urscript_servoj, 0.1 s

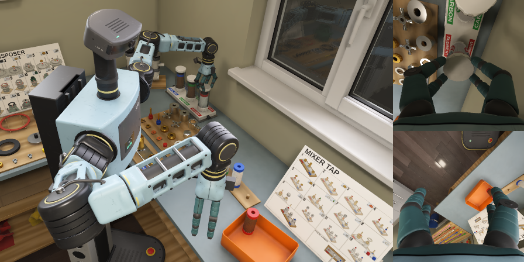R joints 147 59 -123 110 -59 98 135, 400 -266 402, 0 0 -100, 0 100 0, 112, tips 19 -66 131, 19 66 131, -19 66 131, -19 -66 131. L joints 79 106 -90 76 95 -81 -154, 272 681 181, 0 0 -100, 57 82 0, 42, tips 19 29 130, 19 -29 130, -19 -29 130, -19 29 130. Torso joints 719. Base. Camera 412 -782 1061, -9 77 -63, 98 17 8
servoj([2.5644, 1.0348, -2.1428, 1.9166, -1.0304, 1.7184, 2.3511]) # right
rq_move(0) # right
set_thumb([0.019, -0.066, 0.131]) # right
set_index([0.019, 0.066, 0.131]) # right
set_middle([-0.019, 0.066, 0.131]) # right
set_ring([-0.019, -0.066, 0.131]) # right
servoj([1.3870, 1.8461, -1.5645, 1.3343, 1.6621, -1.4154, -2.6960]) # left
rq_move(158) # left
set_thumb([0.019, 0.029, 0.130]) # left
set_index([0.019, -0.029, 0.130]) # left
set_middle([-0.019, -0.029, 0.130]) # left
set_ring([-0.019, 0.029, 0.130]) # left
set_torso([0.719])
set_base([0.000, 0.000, 0.0000])

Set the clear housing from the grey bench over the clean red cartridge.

servoj([2.5634, 1.0322, -2.1425, 1.9143, -1.0297, 1.7182, 2.3508]) # right
servoj([1.3814, 1.8433, -1.5683, 1.3362, 1.6654, -1.4076, -2.6924]) # left
rq_move(150) # left
set_thumb([0.019, 0.032, 0.130]) # left
set_index([0.019, -0.032, 0.130]) # left
set_middle([-0.019, -0.032, 0.130]) # left
set_ring([-0.019, 0.032, 0.130]) # left
